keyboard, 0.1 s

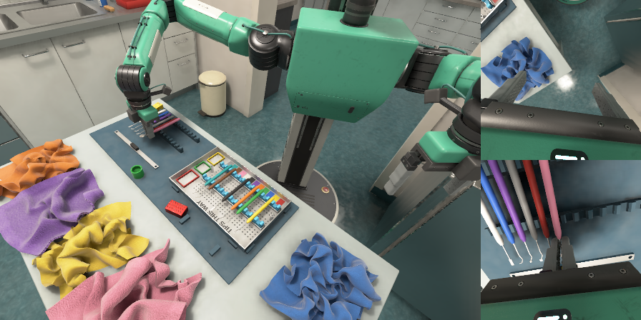R -289 564 638, 0 100 0, 73 0 -69, 5. L 362 347 269, 1 100 0, 100 -1 3, 110. Base. Camera 598, 4 73 68, 100 -5 0

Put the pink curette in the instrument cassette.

R> r7
